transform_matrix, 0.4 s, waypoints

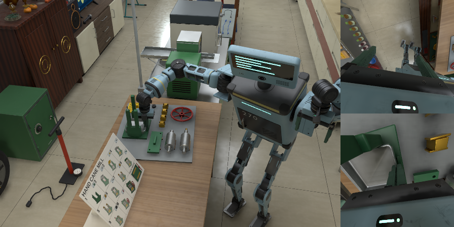R 376 -630 51, 0 -1 -100, -56 83 0, 2. L 347 334 494, 0 0 -100, 0 -100 0, 110. Base. Camera 1457 558 1390, -58 -53 -62, -65 76 -3
right matrix: -0.827 -0.562 -0.005 0.376 -0.562 0.827 -0.005 -0.630 0.007 -0.001 -1.000 0.051; gripper: 0.002
left matrix: 1.000 0.001 0.003 0.347 0.001 -1.000 -0.001 0.334 0.003 0.001 -1.000 0.494; gripper: 0.110
base: 0.000 0.000 0.000

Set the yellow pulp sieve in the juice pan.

right matrix: -0.827 -0.562 -0.003 0.376 -0.562 0.827 -0.006 -0.630 0.006 -0.004 -1.000 0.050; gripper: 0.014
left matrix: 1.000 0.001 0.003 0.348 0.001 -1.000 -0.001 0.333 0.003 0.001 -1.000 0.494
